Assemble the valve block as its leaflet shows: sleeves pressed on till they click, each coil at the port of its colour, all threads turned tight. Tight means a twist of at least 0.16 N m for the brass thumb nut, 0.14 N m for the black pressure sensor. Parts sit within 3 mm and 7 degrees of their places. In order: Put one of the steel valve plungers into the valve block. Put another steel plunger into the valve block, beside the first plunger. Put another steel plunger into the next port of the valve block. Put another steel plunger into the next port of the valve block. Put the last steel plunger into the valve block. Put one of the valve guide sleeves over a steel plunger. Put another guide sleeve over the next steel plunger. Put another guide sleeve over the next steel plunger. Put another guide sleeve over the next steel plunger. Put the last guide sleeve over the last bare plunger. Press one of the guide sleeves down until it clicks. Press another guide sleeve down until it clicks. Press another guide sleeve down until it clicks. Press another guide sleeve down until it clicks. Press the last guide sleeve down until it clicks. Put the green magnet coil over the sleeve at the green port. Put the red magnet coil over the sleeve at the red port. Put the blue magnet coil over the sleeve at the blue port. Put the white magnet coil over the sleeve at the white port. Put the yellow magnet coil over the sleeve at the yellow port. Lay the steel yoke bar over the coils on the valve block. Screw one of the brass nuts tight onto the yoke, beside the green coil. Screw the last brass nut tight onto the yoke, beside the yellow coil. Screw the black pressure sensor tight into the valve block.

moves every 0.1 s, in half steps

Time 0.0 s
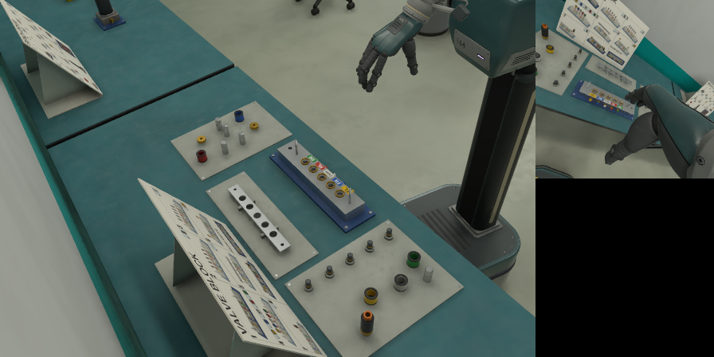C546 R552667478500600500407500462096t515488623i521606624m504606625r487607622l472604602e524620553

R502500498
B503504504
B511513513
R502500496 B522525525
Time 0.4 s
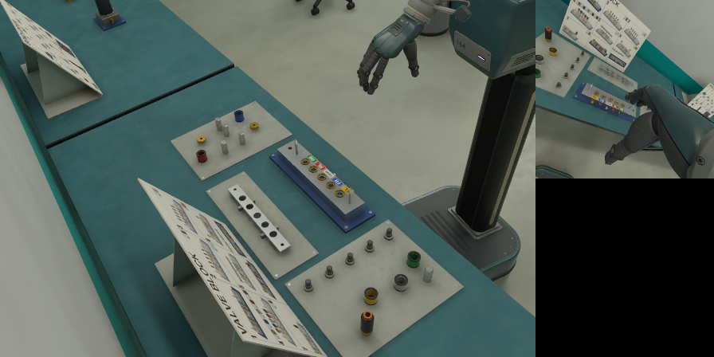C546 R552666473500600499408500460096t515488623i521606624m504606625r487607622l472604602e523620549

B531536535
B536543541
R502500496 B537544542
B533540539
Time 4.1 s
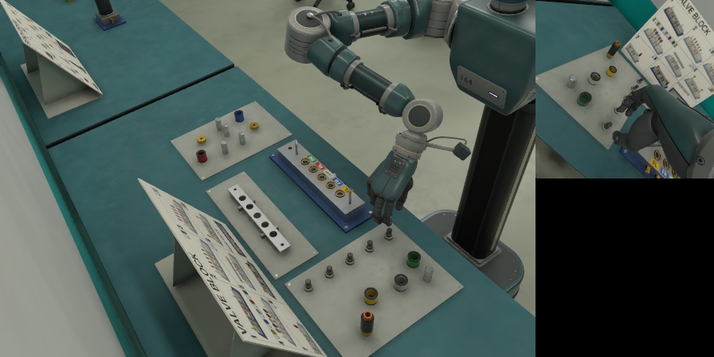C546 R546716419500600501431501427033t515522624i524570625m506571625r490540566l479539560e508646496

R496544494
R500526496500496500500r500500501
R502514498500498500500i500501500
R502506500
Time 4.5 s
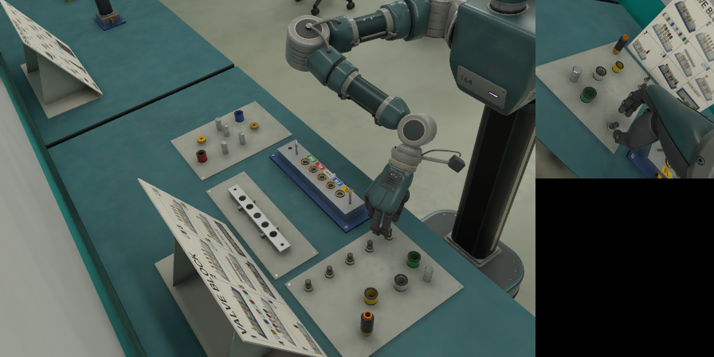C546 R545723419500600501434501425032t515523624i524570626m506571625r490540566l479539559e507650496

Rl500500501
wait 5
R504498500
hold
hold
R504510502t500501500i500498500m500499500
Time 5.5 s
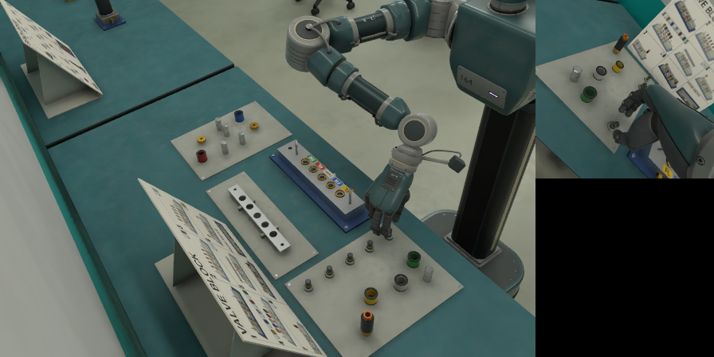C546 R545723419500600500433500425033t515523624i524571626m506571625r490540566l479539560e507651495

R506520504t500505500i500494500m500495500
R506524502
R504518500t500505500i500494500m500495500
R502512500t500505500i500494500m500495500
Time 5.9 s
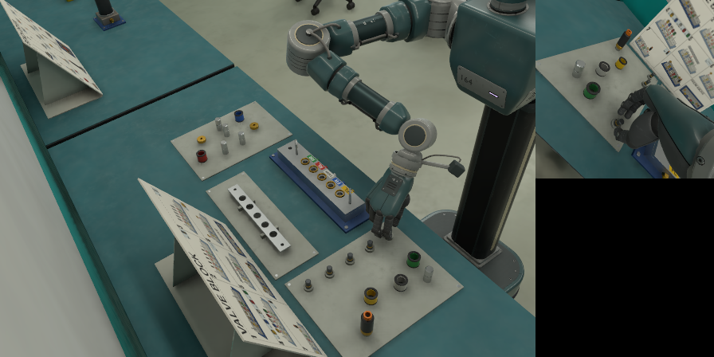C546 R546727419500600500433500425022t515528624i524564626m506566625r490540566l479539560e507653495

R502506500t500504500i500494500m500495500
Rt500504500i500494500m500495500
Rt500505500i500494500m500495500
R502500500t500505500i500494500m500495500
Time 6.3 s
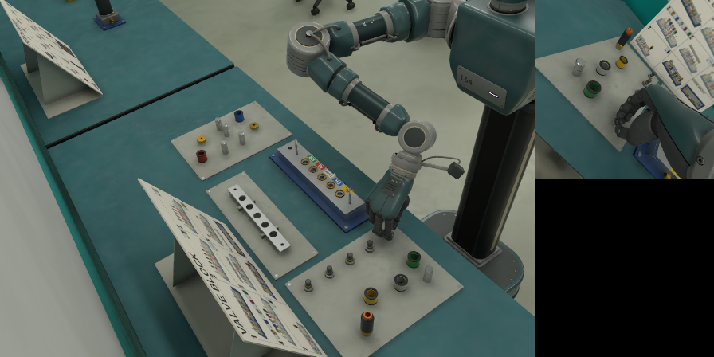C546 R546728419500600500433500425010t515533625i524557626m506559626r490540566l479539560e507654495

Rt500505500i500494500m500495500
Rt500501500m500494500
Rt500504499i499497499m500498499r500500499l500500499
Rt500509497i499496498m500497498r500500497l500500497
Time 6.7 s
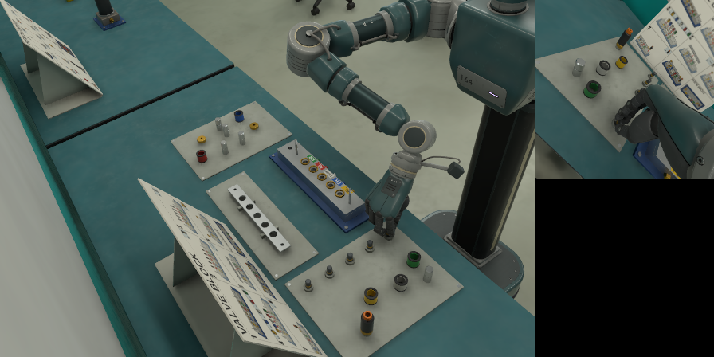C546 R546728419500600500433500425004t515535625i524553626m506555626r490540566l478539560e507654495

R502498500i499498498m500498498l501500497
R502490500t501510497i499495498m500495498r500500497
R502482500r500500497l501501498
R504472500t501508498r500500497l500500498
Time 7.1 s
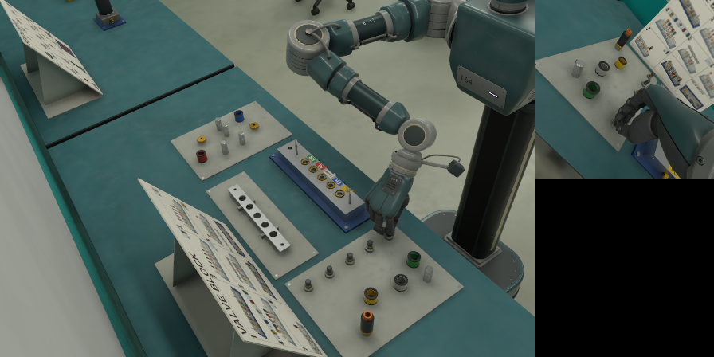C546 R546726419500600500433500425003t515537624i524553626m506556626r490540562l479540556e507653495

R504466498
R502470498r500501497l500500498
R502478500
R502488500
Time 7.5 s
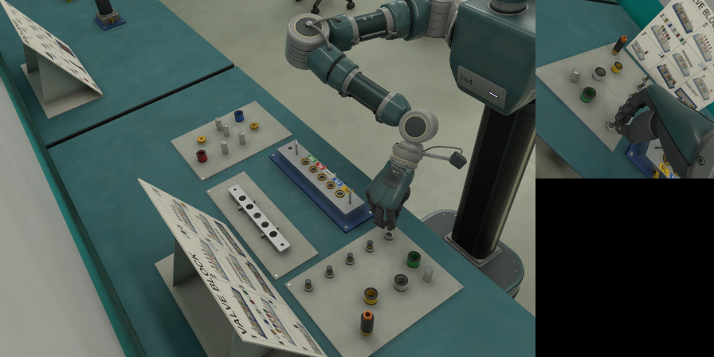C546 R546720419500600500433500426003t515536625i524552626m506556626r490540559l479540554e507649496

R502494500r500501499l500501499
hold
hold
Ri499496499r499501499l500501499
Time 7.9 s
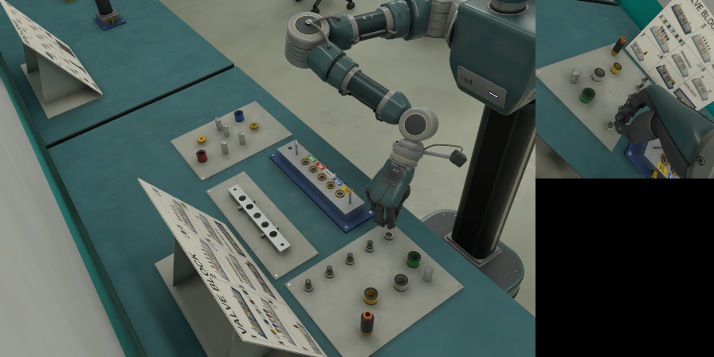C546 R546720419500600500433500425003t515536625i524552626m506556626r490541558l478541553e507649496

hold
R504496500
R502480502
R498460506500498500500
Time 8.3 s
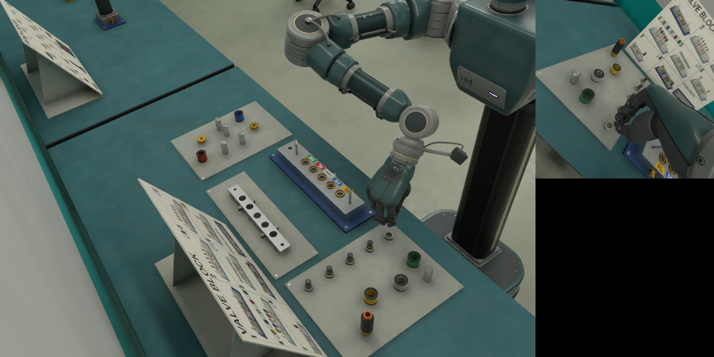C546 R546717420500600500433500425003t515537625i525552626m506556626r490542557l478542552e507648497

R484442520500496500500
R470434540500494500500
R455442560500494502500
R445458574500494500500
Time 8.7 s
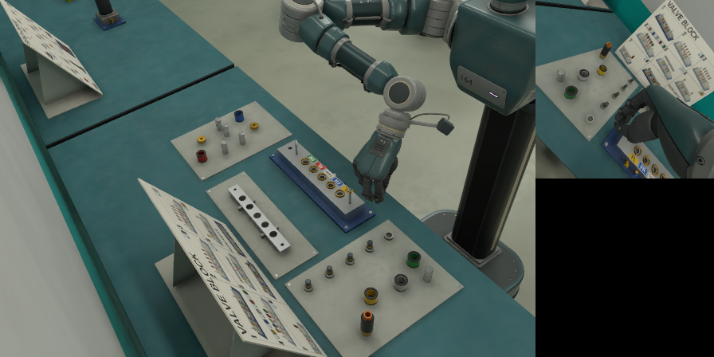C546 R538705429500600500437500423002t516537625i525552626m506556626r490542557l478542552e505640510

R437476581500492500500e497486636
R433488585500492500500
R435494585502494500500
R435498583502494500500
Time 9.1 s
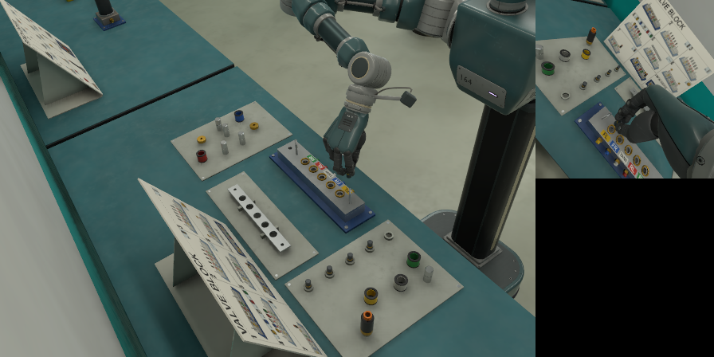C546 R524702447500600500440500420002t516537625i525552626m506556626r490542557l478542552e506639539

R435500583500494500500
R435502585500494500500
R435504585500494502500
R435508581500494502500e557522601
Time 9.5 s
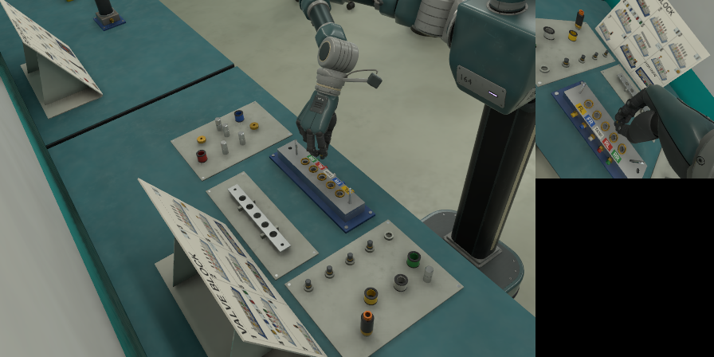C546 R510703465500600500444500417002t516537625i525552626m506556626r490542557l478542552e515644565

R443516574502494500500e551520578
R453524560502494500500e541520558
R472532538
R486532518m499494497
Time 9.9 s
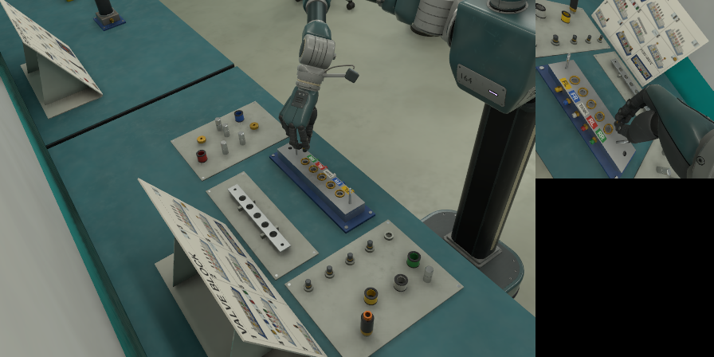C546 R501709476500600500447501415002t516537625i525552626m506556626r490542557l478542552e523648577

R498522506
R502512502
R504504500
hold
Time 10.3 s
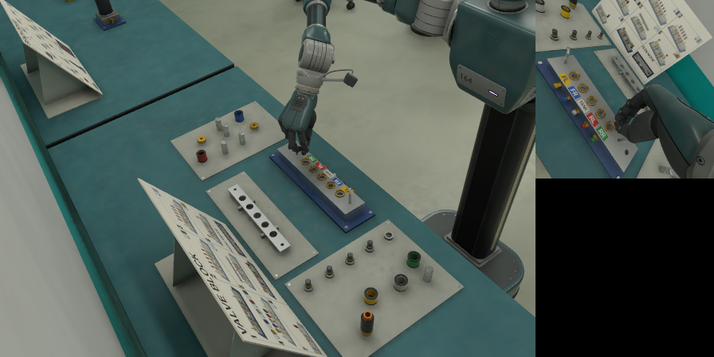C546 R501711476500600501447501415002t516537625i524551626m506556626r490542557l478542552e523649578

hold
R500502498498498488500
R500506500498498478500
R498506500498500472500
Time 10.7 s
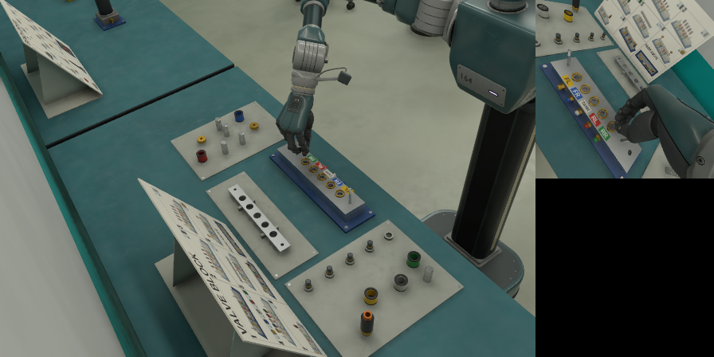C546 R501712476510599500448505415002t516537625i524551626m506556626r490542557l478542552e523649578

R500506500498500472500
R498506500498500472500
R500506500498500472500
R500506498498500470500
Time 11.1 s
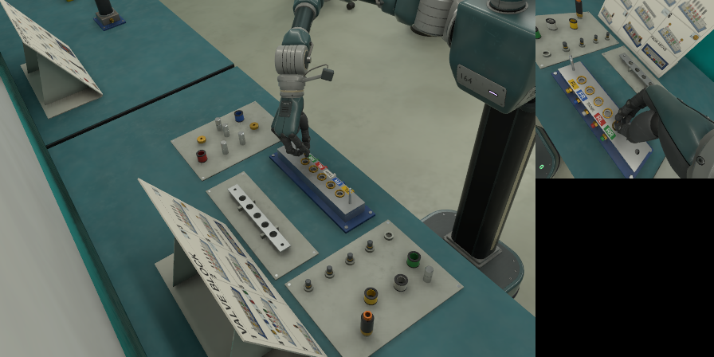C546 R501714477531595499450515415001t516537625i524551626m506556626r490542557l478542552e522649576

R500506498498500472500
R500506500500500484500
R502506500500500494500
R504512500
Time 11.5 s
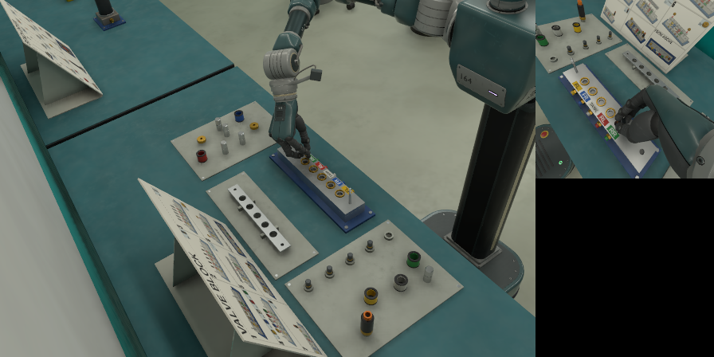C546 R501715477541591498452520415001t516537625i524551626m506556626r490542557l478542552e520650574

R504518500
R502518500
R502514498
R502510498
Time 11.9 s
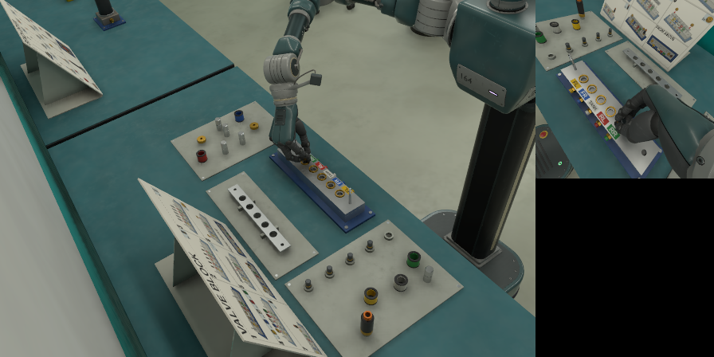C546 R501718476541591498452520415001t516537625i524551626m505555625r490542557l478542552e520650573

R504510500500500502500
R506512500502500512500
R510514500502500524500
R512514500502500528500
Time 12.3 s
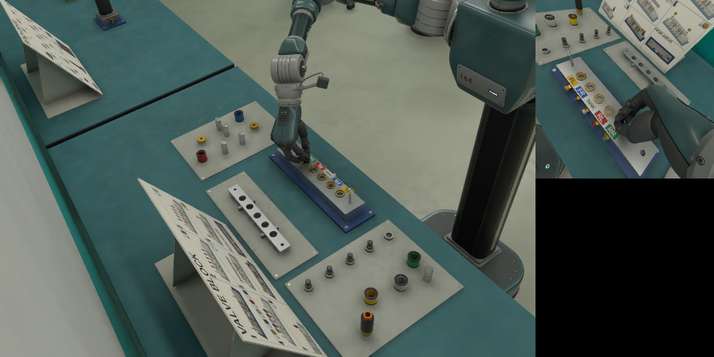C546 R500720477531595498450515415001t516536625i524549625m505555625r490542557l478542552e520651574

R512512500502500530500t499509497i499500500
R510512500504500530500e508496508
R512506498502500530500
R512504498502500530500
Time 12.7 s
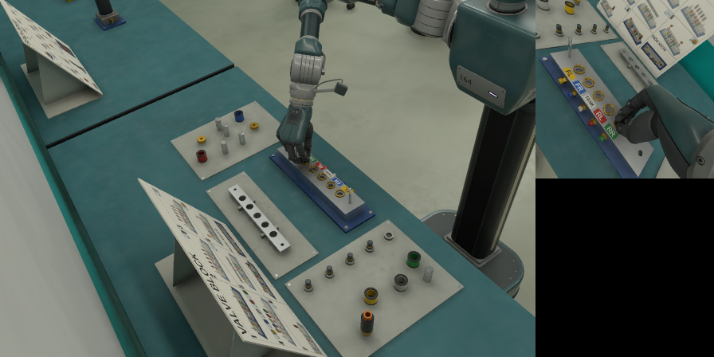C546 R501721476510600500448505415001t515537624i523550625m505556625r490542557l478542552e522650576

R510502500502500526500
R508502500502500516500
R504504498500500508500
hold
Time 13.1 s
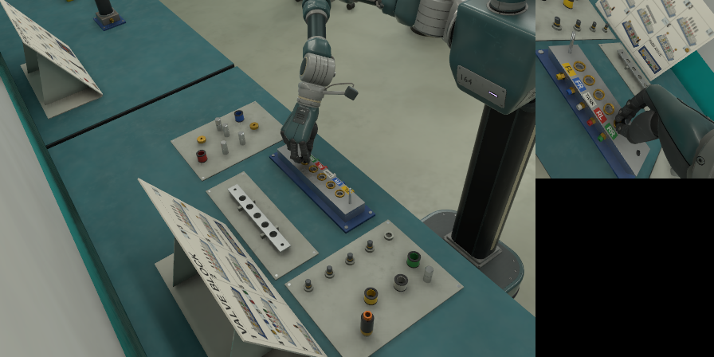C546 R501721476500600500447500415001t515536624i523550625m505556625r490542557l478542552e522651577

hold
R504502500t500507498m500496498
Rt500502500m500499500
Rt500499500i500501500m500501500
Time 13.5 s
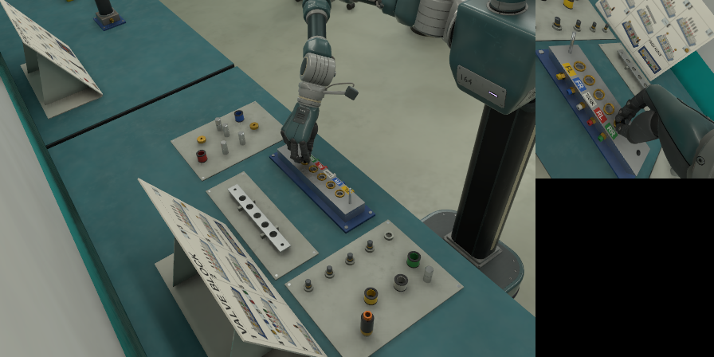C546 R501721477500600500447500415003t515536625i523550625m505556626r490542557l478542552e522651577

R502498498t500499500i500502500m500501500
R504486498t500498499i500503500m500502499
R504468496t500498500i500503500m500502500
R512450484500502500500t500495500i500508500m500506500r500500501l500499501
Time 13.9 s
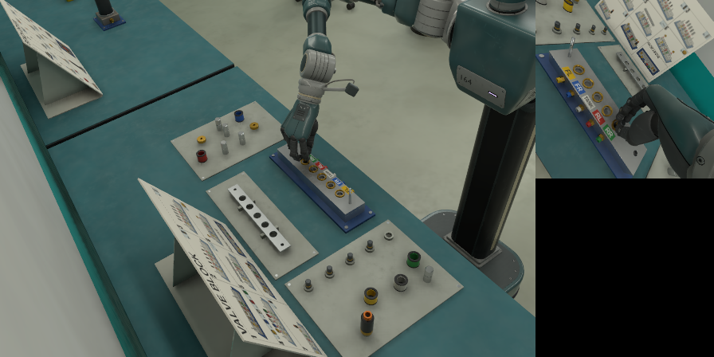C546 R501717476500600500447500415008t515533624i523554625m505559625r490542557l478542552e523650577

R520440464500504500500t500490500i500515500m500510500r500500502l500498504
R533448438500504500500t500489500i500516500m501511500r500498506l500500503
R543462418500506500500t500493500r500499505l500501503e451466426
R547478408502506500500r500500504l501500502
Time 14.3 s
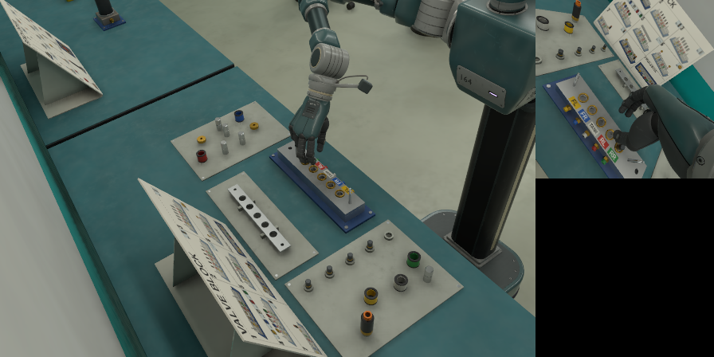C546 R508707463500600500444500417033t515523624i523570625m506571625r490541563l478541556e516645567

R549488406502506500500r500500502
R549496406500506500500r500500502l500500501
R549498406498506500500l500500501
R551500406498506500500r500500502
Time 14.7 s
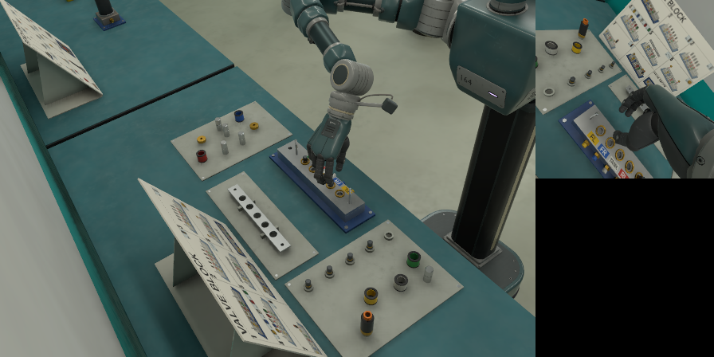C546 R518706443500600500440500420034t515522625i523571625m506571625r490541565l478540558e506641543

R551500406500506500500
R549504406500506500500l501499501e491492380
R549510408500506500500
R547522412500506502500
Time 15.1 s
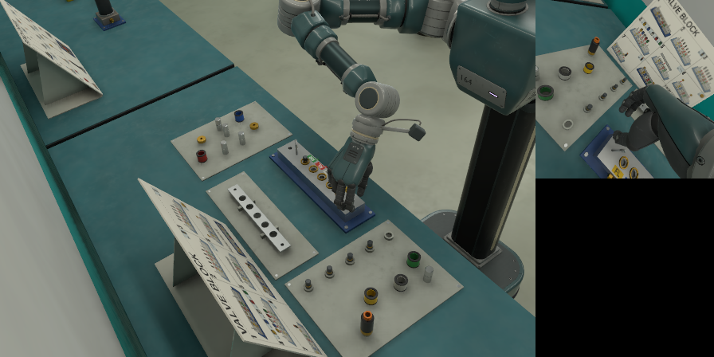C546 R528708424500600501437501422034t515522625i523571625m506571625r490540566l479540559e504640517

R543536418500506500500l500499501
R533548436498506500500
R524556458498506500500
R514550480
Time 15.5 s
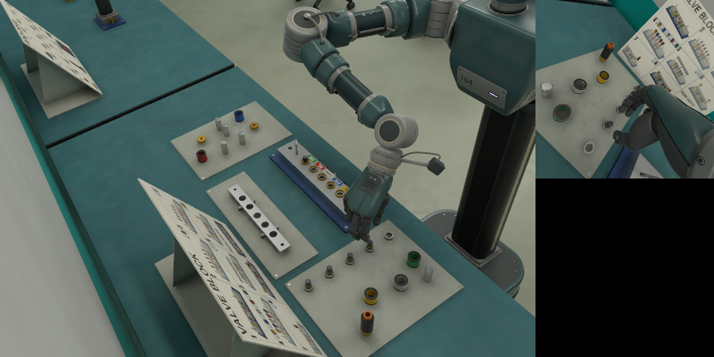C546 R533718412500600500434501425034t515522625i523571625m506571625r490540566l478539560e506647499

R506540492
R502524498
R502512500
R502504500
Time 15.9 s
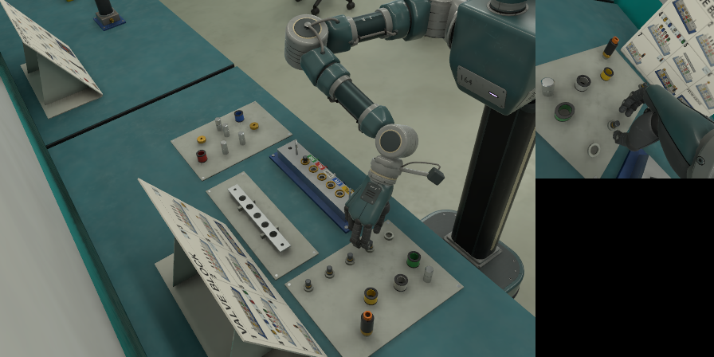C546 R534723411500600500434500425034t515522625i523571625m506571625r490540566l478539560e507650497

hold
hold
hold
R502508500t500506500i500496500m500495500
R502518502
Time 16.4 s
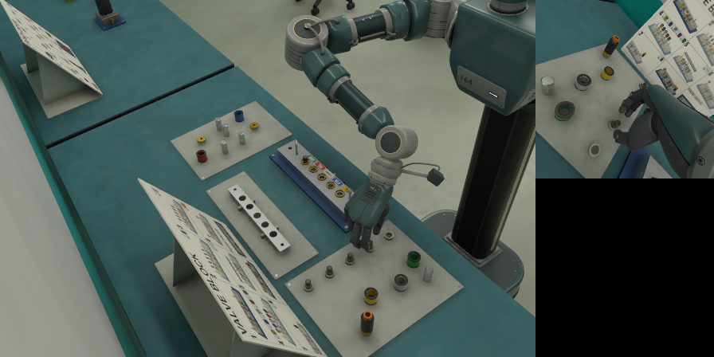C546 R534724411500600500434500425028t515525625i523569625m506568625r490540566l478539560e507651497

R504520502t500505500i500496500m500495500
R504516502t500505500i500496500m500495500
R504510500t500505500i500496500m500495500
R502506500t500505500i500496500m500495500
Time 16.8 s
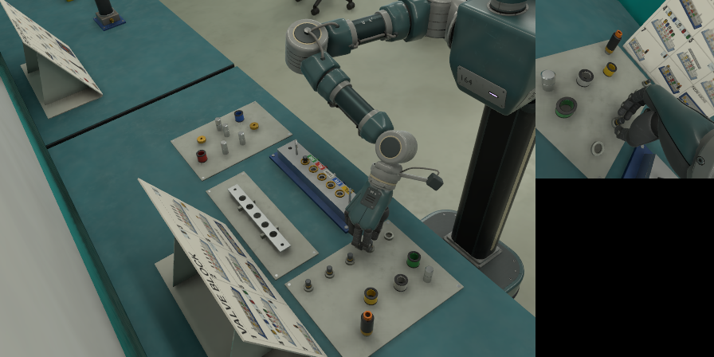C546 R534727412500600500434500425016t515532625i523564625m506562626r490540566l478539560e507653497

Rt500505500i500496500m500494500
Rt500505500i500496500m500495500
Rt500505500i500496500m500494500
Rt500505500i500495500m500494500
